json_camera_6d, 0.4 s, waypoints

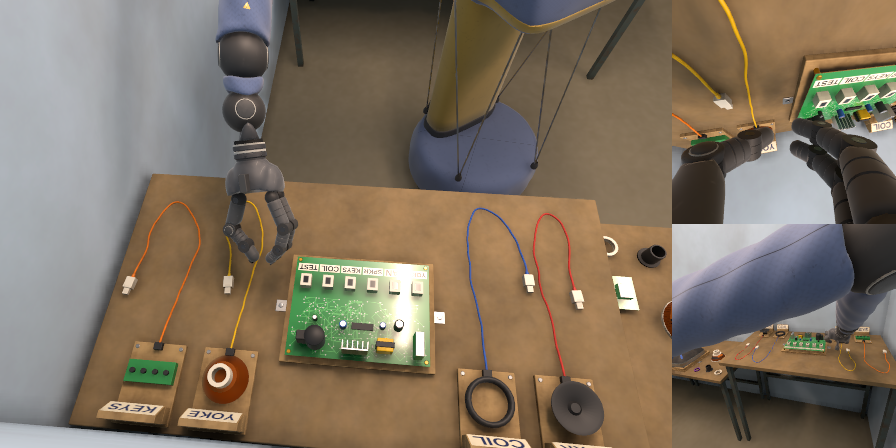R -137 53 831, 11 98 18, 96 -6 -26, 20, tips 0 -24 175, 15 19 177, -15 19 177. Base. Camera 855, -2 -46 -89
{"arm": {"position": [-0.137, 0.053, 0.831], "rotation": [0.242, -0.201, 0.949, 0.964, -0.061, -0.259], "gripper": 0.020, "thumb": [0.000, -0.024, 0.175], "index": [0.015, 0.019, 0.177], "middle": [-0.015, 0.019, 0.177]}, "base": [0.000, 0.000, 0.000]}

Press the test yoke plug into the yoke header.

{"arm": {"position": [-0.220, 0.081, 0.848], "rotation": [0.344, -0.063, 0.937, 0.937, -0.033, -0.346], "gripper": 0.025, "thumb": [0.000, -0.024, 0.177], "index": [0.015, 0.024, 0.178], "middle": [-0.015, 0.024, 0.178]}, "base": [0.000, 0.000, 0.000]}
